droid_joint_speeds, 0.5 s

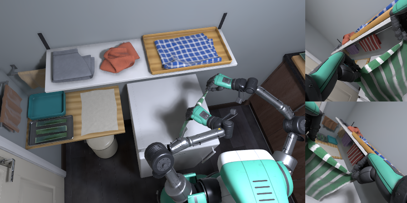R joints 114 46 -78 96 103 -50 3, 555 -31 371, 24 34 -91, 56 72 42, 0, tips 15 37 125, 21 51 126, 4 48 126, -13 47 122, -28 49 110. L joints 156 29 -105 121 85 -108 112, 423 106 372, 36 23 -91, -73 -53 -42, 0, tips 15 -35 126, 22 -49 125, 5 -49 125, -13 -47 121, -27 -49 109. Torso joints 236. Base. Camera 19 432 1360, 45 -13 -88, -19 -98 4

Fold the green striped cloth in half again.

[0.00, 0.00, 0.00, 0.00, 0.00, 0.00, 0.00, 1.00, 0.000, 0.000, 0.000, 0.000, 0.000, 0.000, 0.000, 0.000, 0.000, 0.000, 0.000, 0.000, 0.000, 0.000, 0.000, 0.00, 0.00, 0.00, 0.00, 0.00, 0.00, 0.00, 1.00, 0.000, 0.000, 0.000, 0.000, 0.000, 0.000, 0.000, 0.000, 0.000, 0.000, 0.000, 0.000, 0.000, 0.000, 0.000, 0.000, 0.000, 0.000, 0.000]
